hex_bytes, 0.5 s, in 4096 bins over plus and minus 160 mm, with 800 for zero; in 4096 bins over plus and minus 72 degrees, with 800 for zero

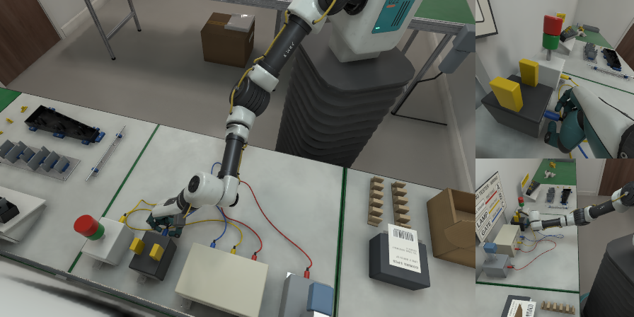R -213 748 235, -13 90 -41, -95 0 30, 12, tips 18 28 107, 18 65 108, 6 44 66, -10 42 58, -22 41 53. Base. Camera 1587, 0 83 56, 100 0 0

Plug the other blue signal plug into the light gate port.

80075840680C81D7EBE687F48207FB8067EC8098007F084E8027F882D8097FC823800800800
